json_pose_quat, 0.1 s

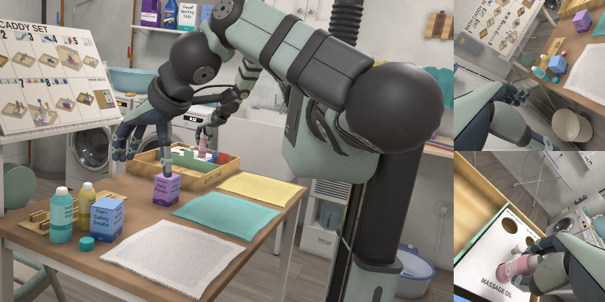R 338 -649 99, 1 2 -100, 78 -62 0, 25, tips 12 20 105, 19 58 105, 5 57 105, -8 36 47. L 408 275 285, 0 0 -100, -76 64 0, 81, tips 13 10 103, 18 -89 104, 3 -89 105, -11 -90 102. Base. Camera 309 889 480, -4 -97 -25, -99 1 12
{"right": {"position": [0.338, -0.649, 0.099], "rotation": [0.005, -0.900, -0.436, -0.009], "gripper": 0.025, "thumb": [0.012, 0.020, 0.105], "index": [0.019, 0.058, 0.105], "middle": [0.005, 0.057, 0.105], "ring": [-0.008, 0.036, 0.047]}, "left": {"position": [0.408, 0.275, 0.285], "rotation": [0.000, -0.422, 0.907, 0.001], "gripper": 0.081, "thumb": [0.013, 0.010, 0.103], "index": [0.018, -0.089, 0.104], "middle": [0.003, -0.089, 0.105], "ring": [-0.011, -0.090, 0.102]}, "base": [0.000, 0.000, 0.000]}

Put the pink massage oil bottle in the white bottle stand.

{"right": {"position": [0.339, -0.649, 0.094], "gripper": 0.010, "thumb": [0.014, 0.036, 0.100], "index": [0.018, 0.048, 0.103], "middle": [0.005, 0.050, 0.102], "ring": [-0.008, 0.035, 0.047]}, "left": {"position": [0.409, 0.275, 0.285]}}
